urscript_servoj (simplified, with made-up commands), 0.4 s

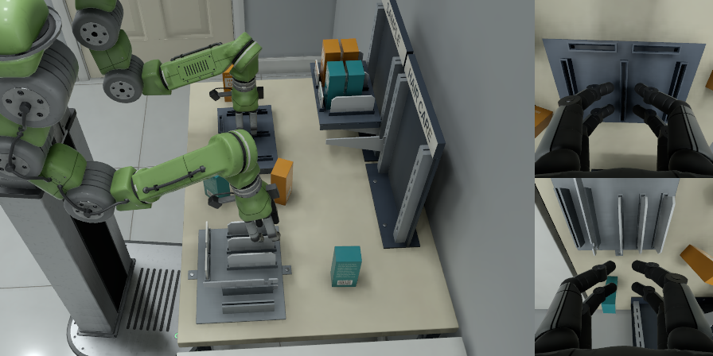R joints -4 -28 50 97 132 132 38, 446 -174 157, 25 1 -97, -13 99 -2, 22, tips 19 -19 147, 18 19 147, -18 19 147, -18 -19 147. L joints 5 -15 11 114 123 144 37, 359 222 63, 0 -1 -100, -16 99 0, 28, tips 18 22 147, 18 -22 147, -18 -22 147, -18 22 147. Torso joints 808. Base. Camera 501 -847 1158, -5 63 -78, 100 7 -1
right: servoj([-0.0658, -0.4889, 0.8814, 1.6848, 2.2965, 2.3029, 0.6579])
right: rq_move(211)
right: set_thumb([0.019, -0.019, 0.147])
right: set_index([0.018, 0.019, 0.147])
right: set_middle([-0.018, 0.019, 0.147])
right: set_ring([-0.018, -0.019, 0.147])
left: servoj([0.0909, -0.2618, 0.1957, 1.9959, 2.1546, 2.5102, 0.6455])
left: rq_move(198)
left: set_thumb([0.018, 0.022, 0.147])
left: set_index([0.018, -0.022, 0.147])
left: set_middle([-0.018, -0.022, 0.147])
left: set_ring([-0.018, 0.022, 0.147])
set_torso([0.808])
set_base([0.000, 0.000, 0.0000])

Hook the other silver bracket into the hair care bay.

right: servoj([0.1585, -0.5769, 0.7361, 1.7615, 2.4638, 2.0869, 0.5813])
right: rq_move(210)
right: set_index([0.018, 0.019, 0.146])
left: servoj([0.0903, -0.2611, 0.1952, 1.9953, 2.1536, 2.5102, 0.6465])
set_base([0.000, 0.000, 0.0001])
